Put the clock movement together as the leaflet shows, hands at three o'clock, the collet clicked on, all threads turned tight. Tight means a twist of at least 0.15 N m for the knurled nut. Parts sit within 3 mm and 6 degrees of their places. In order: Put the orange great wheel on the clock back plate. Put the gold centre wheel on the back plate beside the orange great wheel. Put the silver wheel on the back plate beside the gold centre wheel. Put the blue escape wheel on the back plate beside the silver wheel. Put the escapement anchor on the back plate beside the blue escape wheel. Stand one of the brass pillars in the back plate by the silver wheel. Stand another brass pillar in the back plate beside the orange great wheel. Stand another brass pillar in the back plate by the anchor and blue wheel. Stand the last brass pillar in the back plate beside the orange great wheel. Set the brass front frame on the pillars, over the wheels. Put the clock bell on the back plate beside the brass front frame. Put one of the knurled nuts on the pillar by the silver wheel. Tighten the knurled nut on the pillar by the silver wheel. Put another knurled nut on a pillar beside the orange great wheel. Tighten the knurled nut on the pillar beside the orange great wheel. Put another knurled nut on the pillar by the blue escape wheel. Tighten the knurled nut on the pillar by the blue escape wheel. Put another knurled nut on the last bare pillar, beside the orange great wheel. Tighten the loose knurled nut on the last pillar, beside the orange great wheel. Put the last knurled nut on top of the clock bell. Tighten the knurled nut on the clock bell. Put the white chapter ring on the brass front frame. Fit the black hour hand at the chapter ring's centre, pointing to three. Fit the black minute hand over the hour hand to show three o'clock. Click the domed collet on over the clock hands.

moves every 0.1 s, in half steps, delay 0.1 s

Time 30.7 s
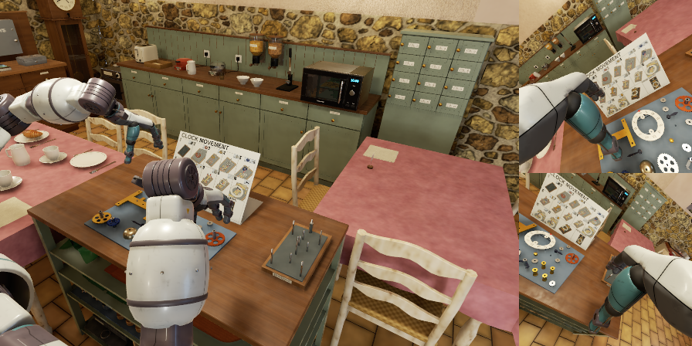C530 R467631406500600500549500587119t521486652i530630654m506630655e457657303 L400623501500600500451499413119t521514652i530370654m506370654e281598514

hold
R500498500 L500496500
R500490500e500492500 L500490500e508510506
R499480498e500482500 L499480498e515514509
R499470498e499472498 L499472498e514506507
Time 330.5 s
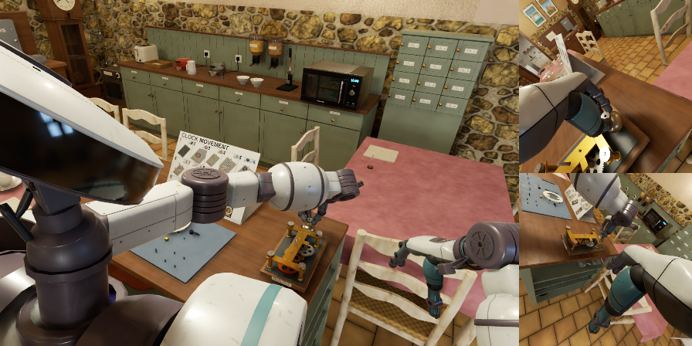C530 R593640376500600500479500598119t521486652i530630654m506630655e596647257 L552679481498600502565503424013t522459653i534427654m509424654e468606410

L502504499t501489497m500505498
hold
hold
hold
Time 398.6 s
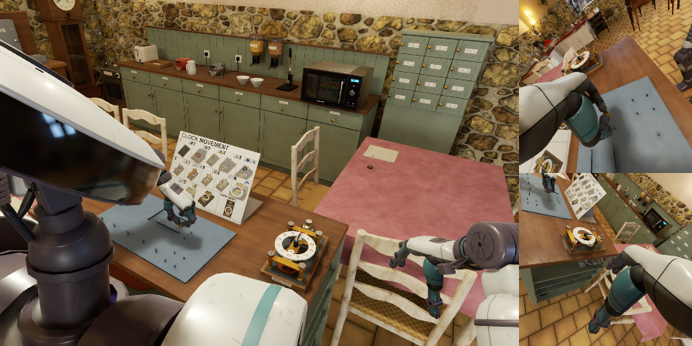C530 R593640376500600500479500598119t521486652i530630654m506630655e597647257 L439677470499600500405499533000t524457633i527429635m509445583e333604413

L598468481t501494497m500499497e552496534
L605486481e561504536
L608496480e567508534
L607498483e569508534
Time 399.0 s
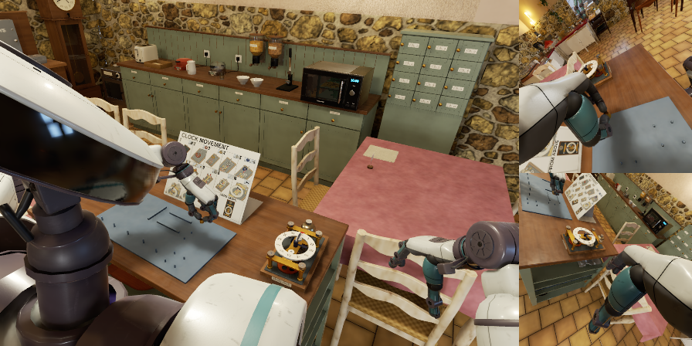C530 R593640376500600500479500598119t521486652i530630654m506630655e597647257 L458671466499600500406499533000t524457634i527430636m509444580e342604418

L605498481e572506531
L604502479e573508528
L607498481e577506527
L606500479e579506525
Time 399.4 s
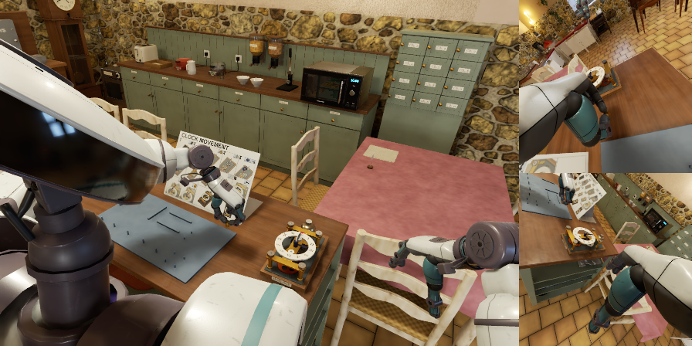C530 R593640376500600500479500598119t521486652i530630654m506630655e597647257 L483671462499600500405499533000t524457634i527430636m509444579e363605427

L607500481e582504522
L607498481e584502520
L604500479e587504517
L604500479e588504512
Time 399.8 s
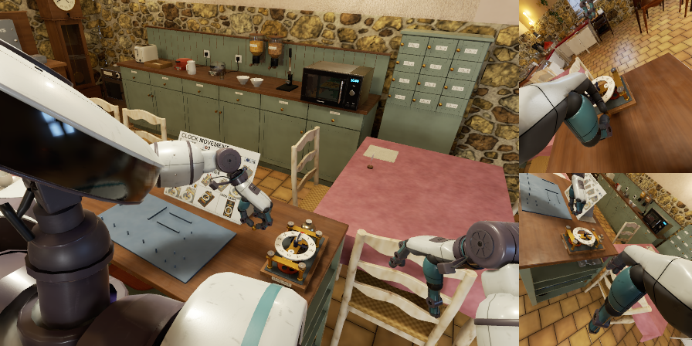C530 R593640376500600500479500598119t521486652i530630654m506630655e597647257 L506671457499600499406499533000t524457634i527430636m509444579e381606431

L607498481e591502509
L604500479e590502506
L591506483e581504502
L575506487501502498500e566502499
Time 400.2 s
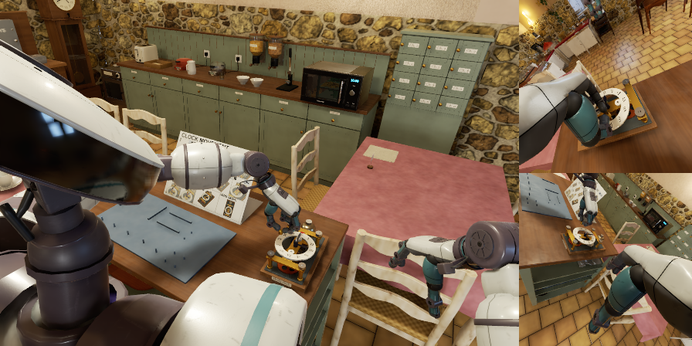C530 R593640376500600500479500598119t521486652i530630654m506630655e597647257 L528671453499600499406499533000t524457634i527430636m509444579e401607432

L543512491e541506498
L517516495e515510496
L501510502
L498506501
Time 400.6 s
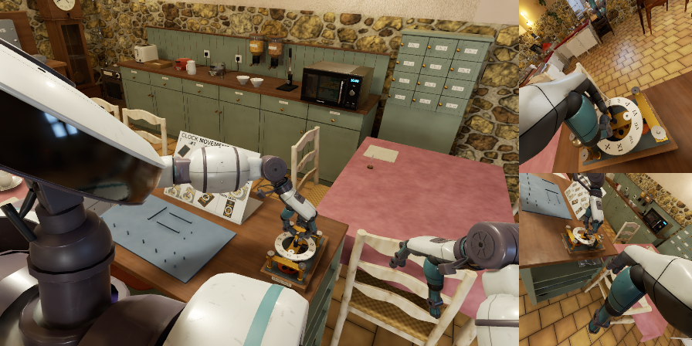C530 R593640376500600500479500598119t521486652i530630654m506630655e597647257 L537674451499600500406500534000t524457634i527430636m509444579e407608432

hold
hold
hold
hold
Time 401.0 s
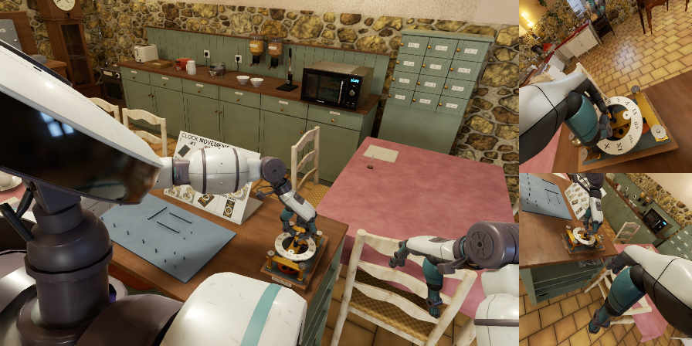C530 R593640376500600500479500598119t521486652i530630654m506630655e597647257 L536674452500600500406500534000t524457634i527430636m509444579e407608432

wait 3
L500502500
L500504500499500502500
L498506501
L500508500
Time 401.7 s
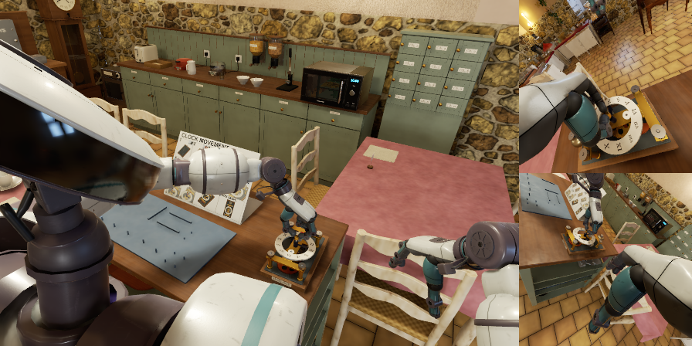C530 R593640376500600500479500598119t521486652i530630654m506630655e596647257 L536675452499600499406499534000t524457634i527430636m509444579e407608432

L500510500
L500510500
hold
hold
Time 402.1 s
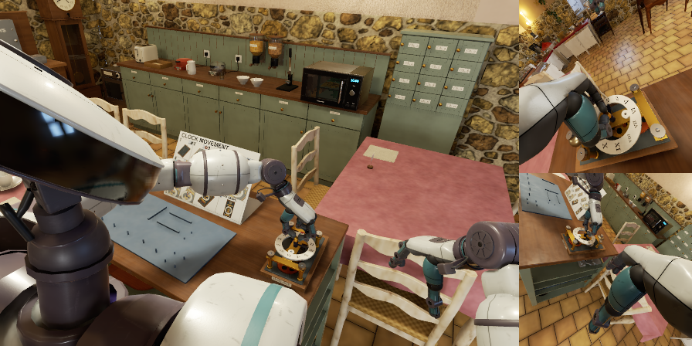C530 R593640376500600500479500598119t521486652i530630654m506630655e597647257 L536676452499600499406499534000t524457634i527430636m509444579e407609431

hold
hold
hold
L500504500
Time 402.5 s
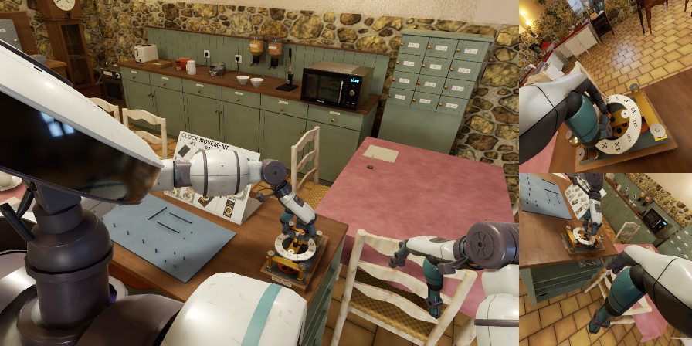C530 R593640376500600500479500598119t521486652i530630654m506630655e597647257 L536676452499600499406499534000t524457634i527430636m509444579e407609431

L500508500
L500512500
L500514500
L500518500
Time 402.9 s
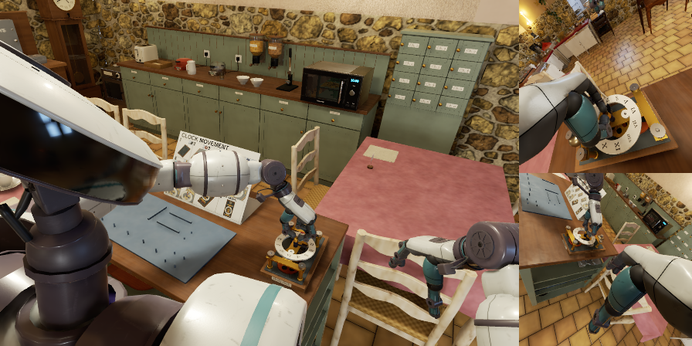C530 R593640376500600500479500598119t521486652i530630654m506630655e596647257 L536677452499600499406499534000t524458633i527430635m509444579e407610431

L498520501
hold
hold
L498510501
L500504500
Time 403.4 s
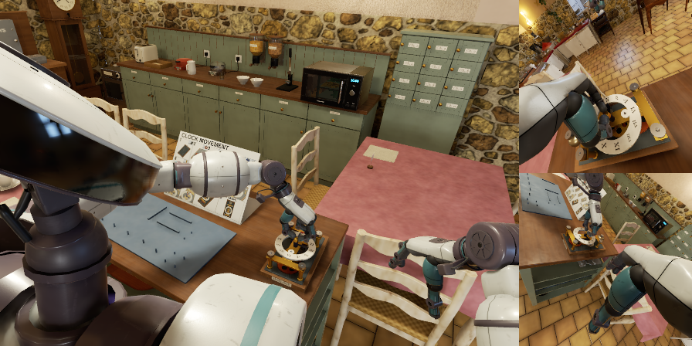C530 R593641376500600500479500598119t521486652i530630654m506630655e596647257 L536677452499600499406499534000t524458633i527430635m509444579e408610431

L500498500
L498492501
hold
L500494500
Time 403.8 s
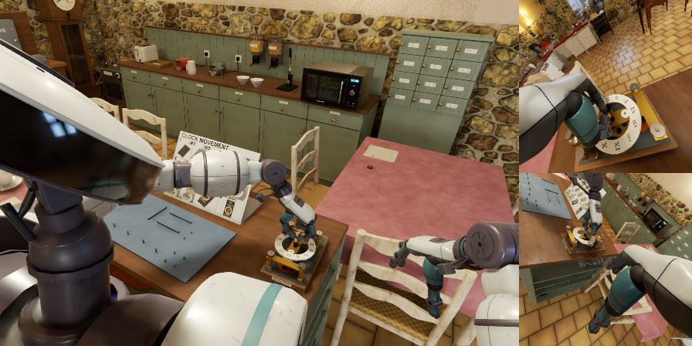C530 R593640376500600500479500598119t521486652i530630654m506630655e597647257 L536677452499600499406499534000t524457634i527430636m509444579e407610431

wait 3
Lt501495498i501504498m500500499
Lt500498499i500501499m500500499
Lt500501500i500499500m500500501
Lm500500501
Lt500502499i500498500
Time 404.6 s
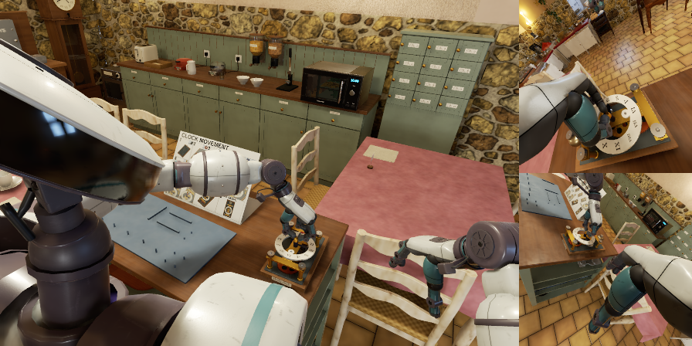C530 R593640376500600500479500598119t521486652i530630654m506630655e597647257 L536676452499600499406499534000t524457634i527430636m509444579e407610431

Lt500502499
Lt500504499i500497500
Lt500508499i499493500m500501504
Lt500507499i499493500m500501508
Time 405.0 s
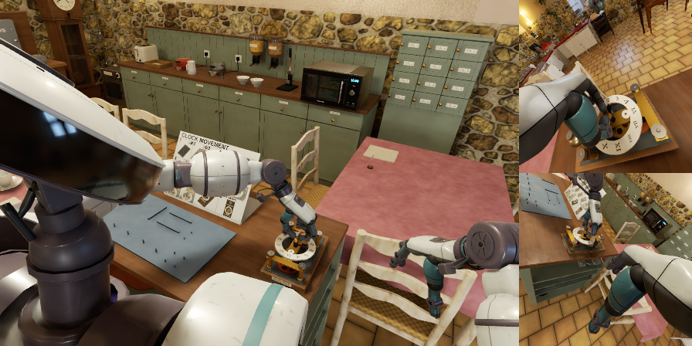C530 R593640376500600500479500598119t521486652i530630654m506630655e597647257 L537676452499600499406499534004t524460634i527427636m509444580e407609431

Lt500502500m500502509
L499502498t500498500m500500507
L500490500m500500505
L500476500t500500499i500498499m500500504
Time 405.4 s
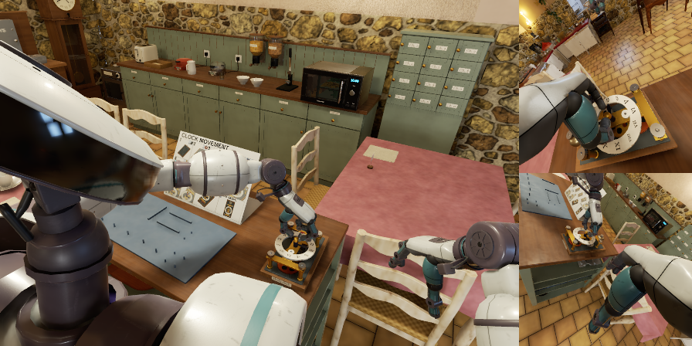C530 R593640376500600500479500598119t521486652i530630654m506630655e596647257 L536676452499600499406499534010t524464634i526421636m509446590e407609431

L499450498t500505500i499495499e494470508
L499430496t500509502i499492500m500500501e490458511
L493416487t500511502i498490500e484454510
L487416474500500500500t500508501i499492500e475456507
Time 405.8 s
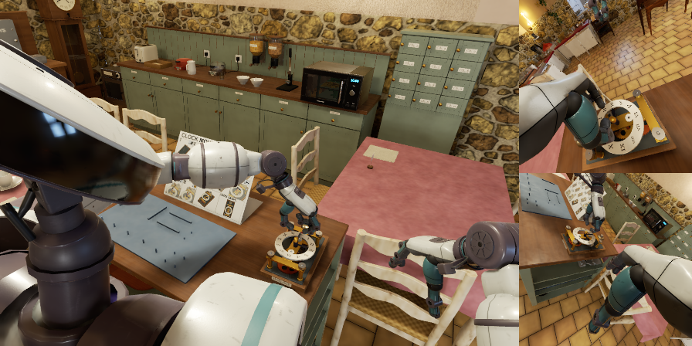C530 R593640376500600500479500598119t521486652i530630654m506630655e597647257 L536664451499600500406499533019t524469634i525414635m509446593e405602433

L478414462t500504499e463454508
L472420449e458458507
L470438448500500500500e458468505
L473452453e465474501
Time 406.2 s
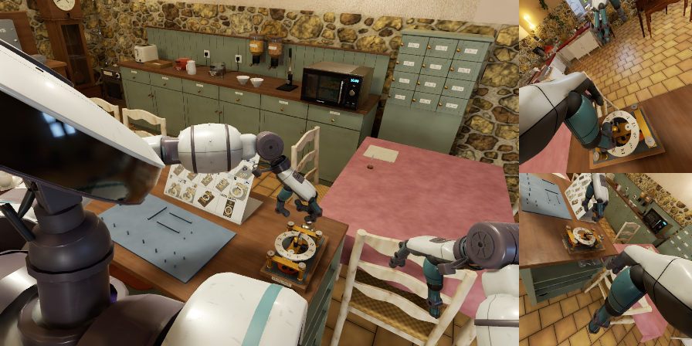C530 R593641376500600500479500598119t521486652i530630654m506630655e597647257 L531647442499600501406499533027t524475634i524408635m509446593e396593435

L482476470
L492494484
hold
hold
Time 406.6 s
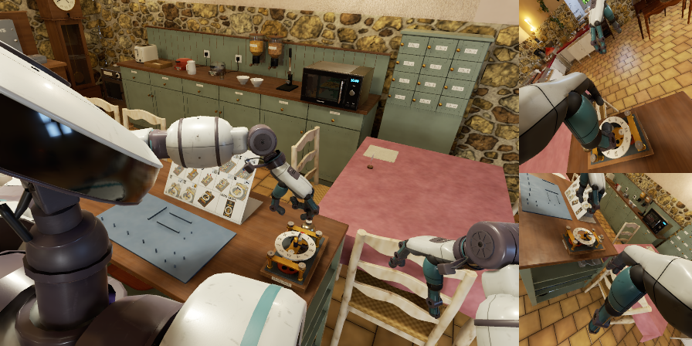C530 R593640376500600500479500598119t521486652i530630654m506630655e596647257 L528642436499600501406499533028t524475634i524408635m509446593e393591434

hold
hold
hold
L500494500t500496500i500504500
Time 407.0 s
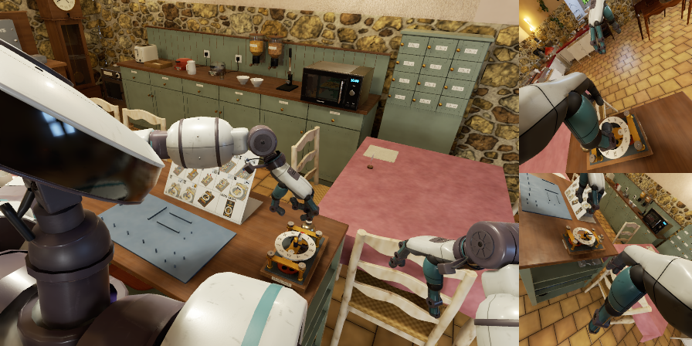C530 R593640376500600500479500598119t521486652i530630654m506630655e597647257 L528642436499600500406499534028t524475634i524408635m509446593e393591434

L501492502t500492500i501507500
L504494509t500489499i501510500
L512506522t500497500i500501500
L521524542500502500500t500499499i500502499m500500499
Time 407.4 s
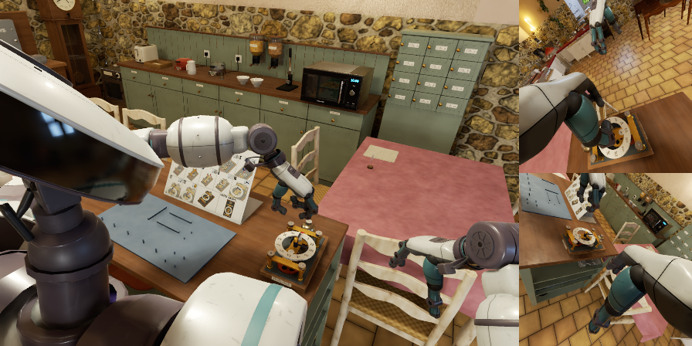C530 R593640376500600500479500598119t521486652i530630654m506630655e597647257 L528641438499600500406499533015t524466633i525416635m509446593e395591435

L529542557500504500500t500506500i500502500m500500501e541522500
L533560562500504500500t500501500i500505500m500500501e549530498
L533572562500504500500t500497500i500504500e552538493
L532576560501504498500t500496500i500503500e553542490
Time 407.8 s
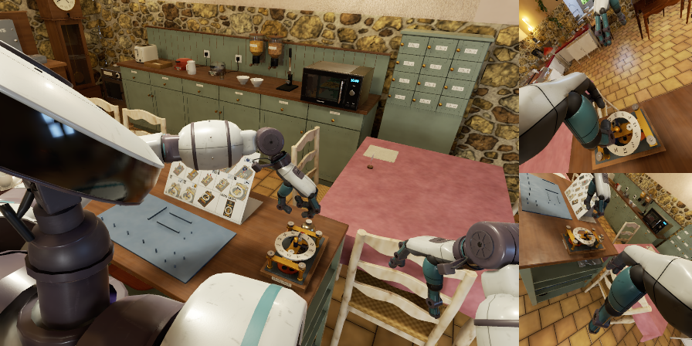C530 R593640376500600500479500598119t521486652i530630654m506630655e597647257 L534651449499600499407499536016t524469633i526419635m509446593e405598434

L530576558t500496500e555540488
L525582549502502499500t500499499m500500499e552542486
L520584538t501494498i501507498m500500497e546542486
L511578520502502499500t500499500i500500501m500499500e528538489
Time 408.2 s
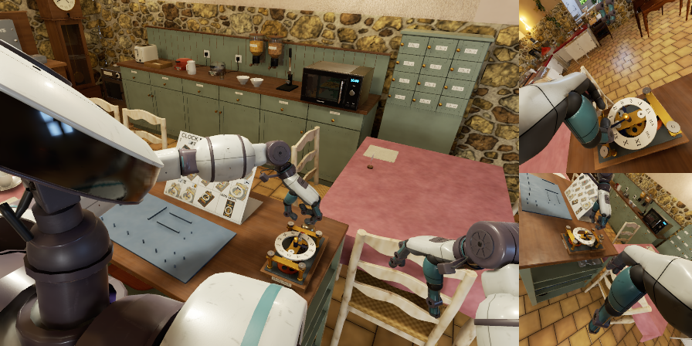C530 R593640376500600500479500598119t521486652i530630654m506630655e597647257 L540668461500600499408500538011t524465633i526421635m509446593e417607431

L504560507t500499500i500502499
L500538500t500501501i500496501m500500502
L498520501i500498500
L498506501
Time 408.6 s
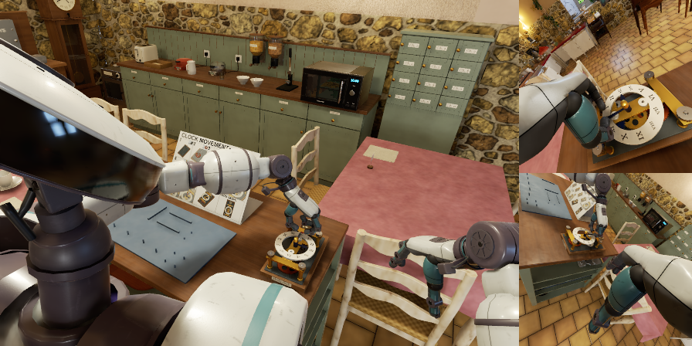C530 R593640376500600500479500598119t521486652i530630654m506630655e597647257 L541680463500600500408500539009t524463633i526422635m509445593e419612429

hold
hold
hold
L500500500
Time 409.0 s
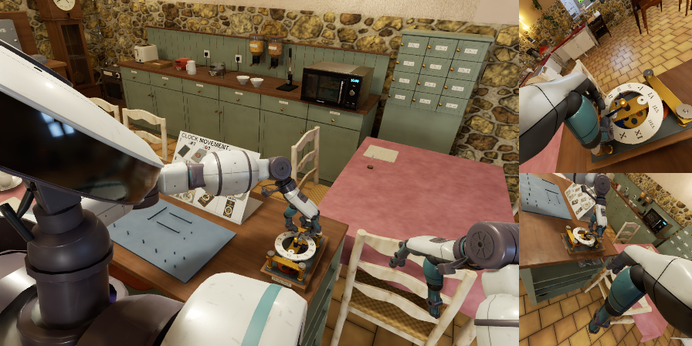C530 R593640376500600500479500598119t521486652i530630654m506630655e597647257 L541680463500600500408500539009t524463633i526421635m509446593e418612429

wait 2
L500504500500498500500
L500506500501496502500
L500510500
L500510500
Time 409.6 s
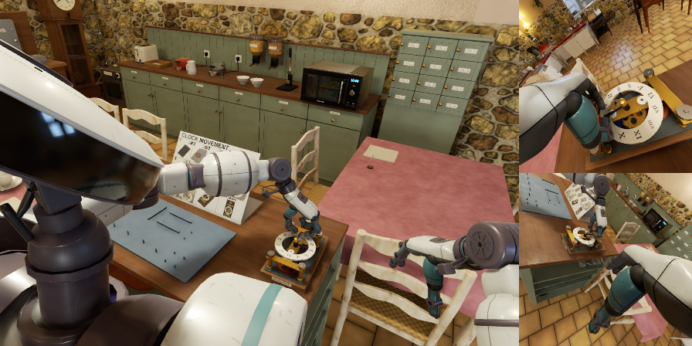C530 R593640376500600500479500598119t521486652i530630654m506630655e597647257 L541681463499600500407499537009t524463633i526421635m509446593e418612429

hold
hold
Lt500498500i500501500
Lt500495500i500505500
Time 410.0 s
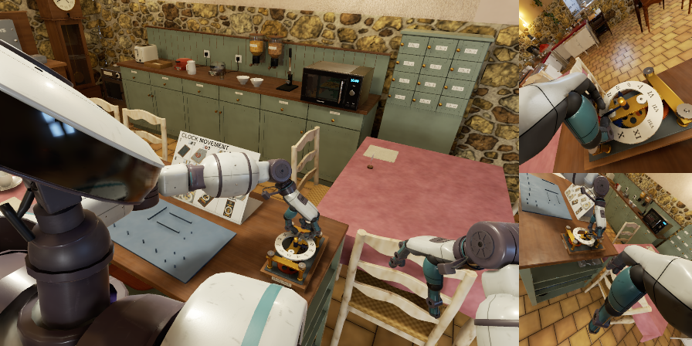C530 R593640376500600500479500598119t521486652i530630654m506630655e597647257 L541682463499600500407499537009t524463633i526421635m509446593e418613429

Lt500495500
Li501505500
Lt500498500i501505500
Lt500498500i501505500
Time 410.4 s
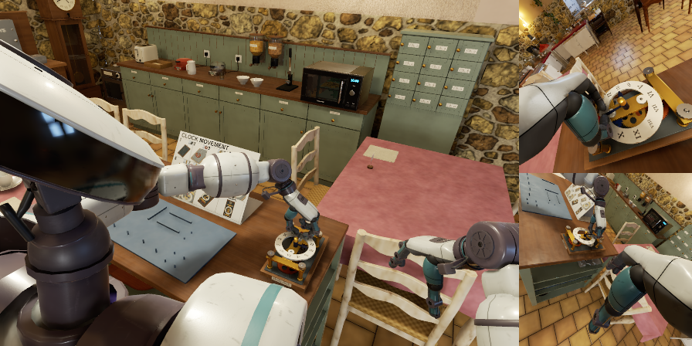C530 R593640376500600500479500598119t521486652i530630654m506630655e597647257 L541682463499600500407499537001t524458633i527427635m509446593e418613429

Lt500497500i500505500
Lt500497500i500505500
Lt500496500i500505500
Lt500496500
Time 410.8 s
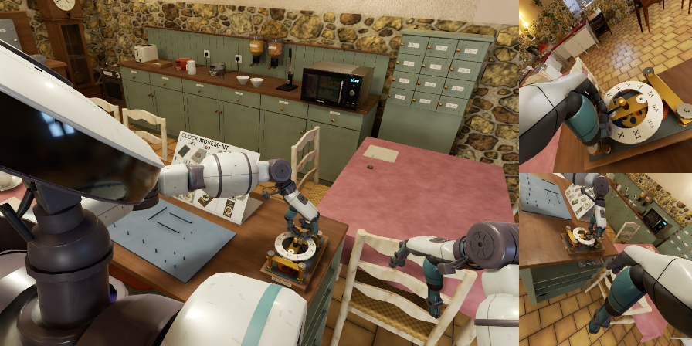C530 R593640376500600500479500598119t521486652i530630654m506630655e597647257 L541682463499600500407499537000t524455633i527433636m509446593e418613429

L500500500500502500500t500500499i500501500
L504502499500510500500t500498498i500502498m500500498
L508502498500516500500m500500497
L507500496500512500500t500499500i500501500m500500499
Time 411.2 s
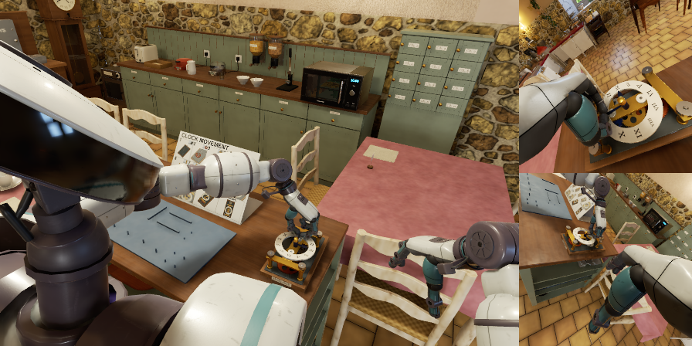C530 R593640376500600500479500598119t521486652i530630654m506630655e597647257 L542682462499600500410499543000t524455633i528433635m509446592e421613428

Lt500500501i500499501m500500502
hold
Lt500501500i500498500
Lt500502500
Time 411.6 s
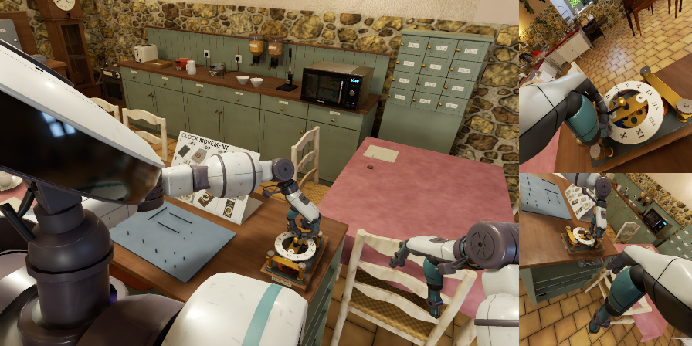C530 R593640376500600500479500598119t521486652i530630654m506630655e597647257 L542682462499600500411499545000t524455634i528432636m509446593e422613428

Lt500504500i499495500
Lt500506500i499492500
Lt500509500i498490499
Lt500506499i499493499
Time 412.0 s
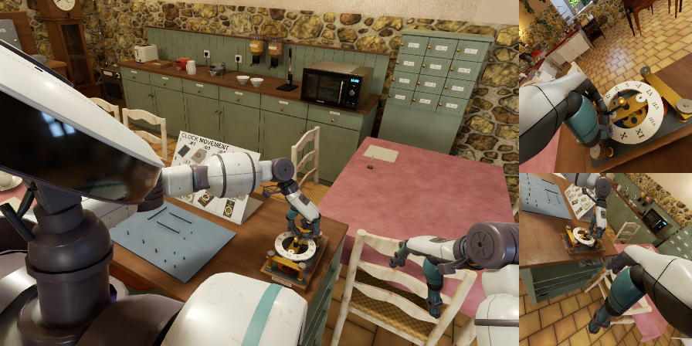C530 R593640376500600500479500598119t521486652i530630654m506630655e597647257 L542682462499600500411499545006t524461634i526424636m509446593e422613428

Lt500502500m500500499
Lt500499500
hold
L500490500
L500476500
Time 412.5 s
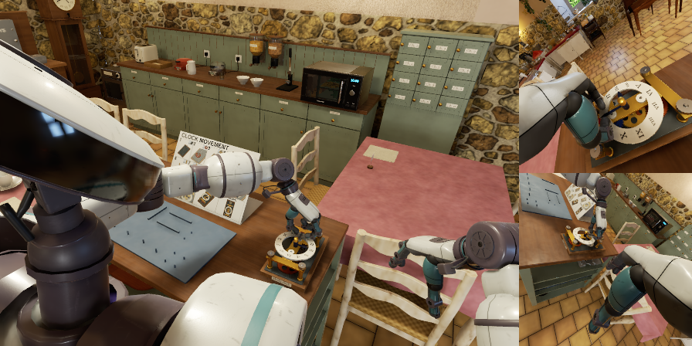C530 R593640376500600500479500598119t521486652i530630654m506630655e597647257 L542682462499600500411499545010t524463633i526421635m509446593e422613428

L501462502
L500456500e496474507
L500460500e496474507
L500468500e497482505
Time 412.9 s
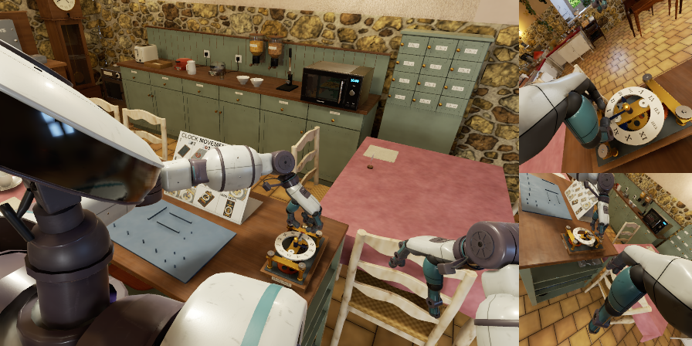C530 R593640376500600500479500598119t521486652i530630654m506630655e597647257 L542673462500600501410499545010t524463633i526421635m509446593e420608430

Le499494502
L500496500
hold
hold
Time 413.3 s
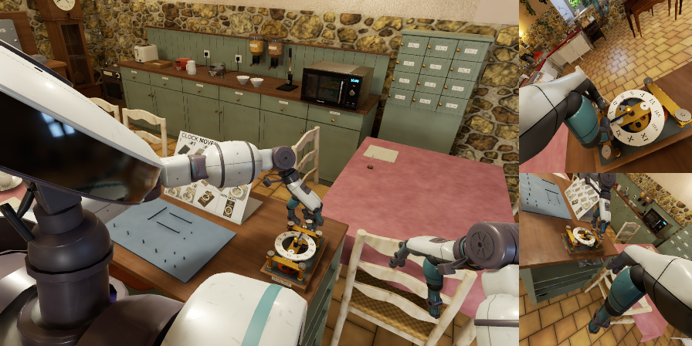C530 R593640376500600500479500598119t521486652i530630654m506630655e597647257 L542671462499600500411499545010t524463633i526421635m509446593e420607430

hold
hold
L500490500
L500474500t500502500i500498500
L500450500t500505500i499494500
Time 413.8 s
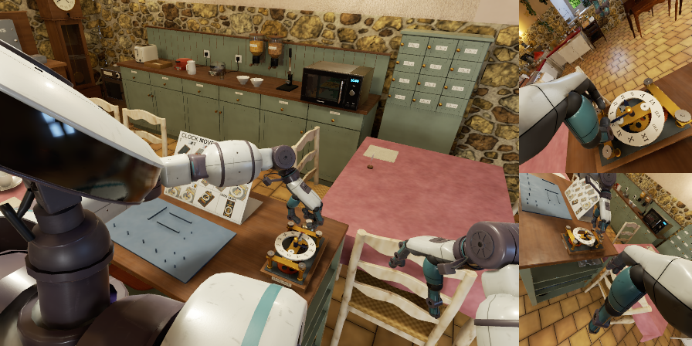C530 R593640376500600500479500598119t521486652i530630654m506630655e597647257 L542670462499600500411499545010t524463633i526421635m509446593e420607430

L497432497t500509500i499491500
L493420487t501510500i499490500e480458511
L487418474t500508500i499493500e470454512
L479422460t500504500e457460511
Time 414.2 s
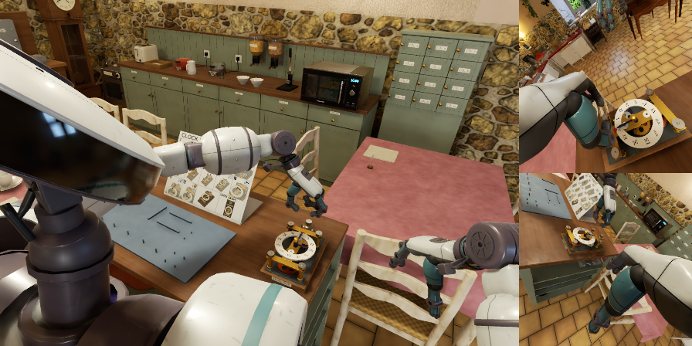C530 R593640376500600500479500598119t521486652i530630654m506630655e597647257 L541653459500600501410499545026t524474633i525410635m509446593e416598433

L470430450e451468509
L470456448498500499500e452482506
L476476455e460492504
L484498469e476500502
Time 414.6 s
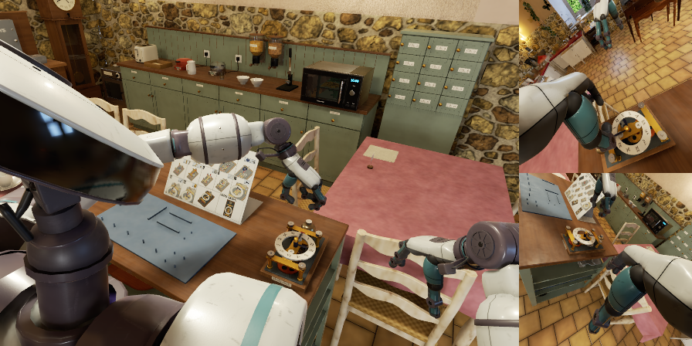C530 R593640376500600500479500598119t521486652i530630654m506630655e596647257 L535642449500600501410500544028t524475633i525408635m509446593e406593434

L492500486
L497498497
hold
hold
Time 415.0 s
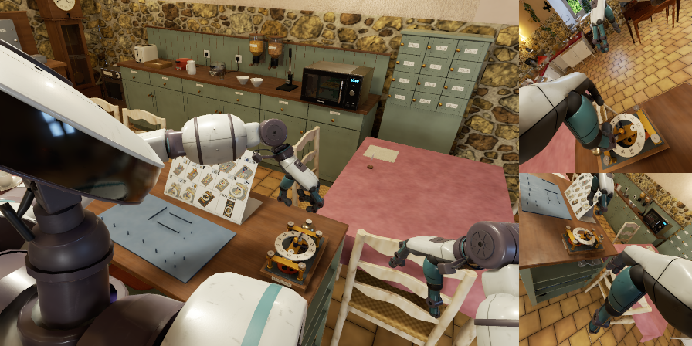C530 R593640376500600500479500598119t521486652i530630654m506630655e596647257 L534642447500600500410500544028t524475633i525408635m509446593e404593434

hold
hold
hold
hold
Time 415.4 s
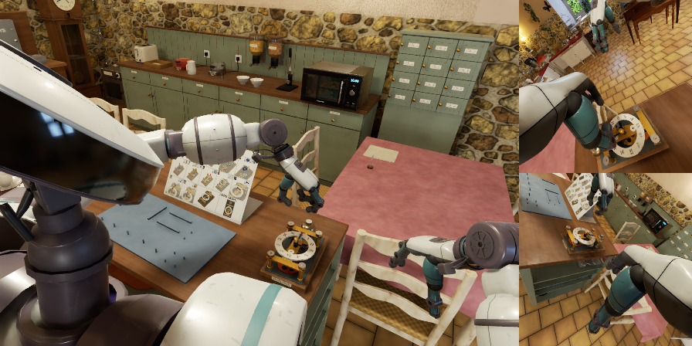C530 R593640376500600500479500598119t521486652i530630654m506630655e596647257 L534642447500600500410500545028t524475633i525408635m509446593e404593434

hold
hold
hold
hold
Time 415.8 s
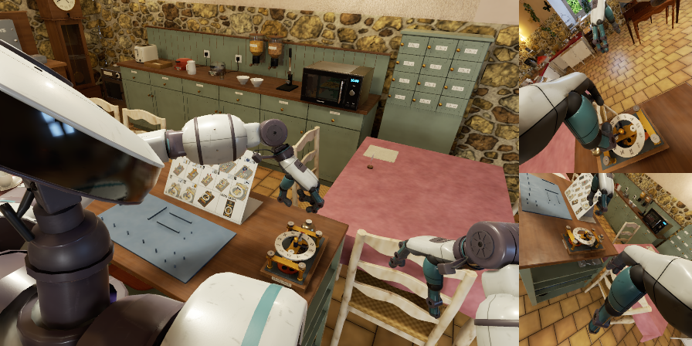C530 R593640376500600500479500598119t521486652i530630654m506630655e597647257 L534642447500600500410500545028t524475633i525408635m509446593e404593434

done
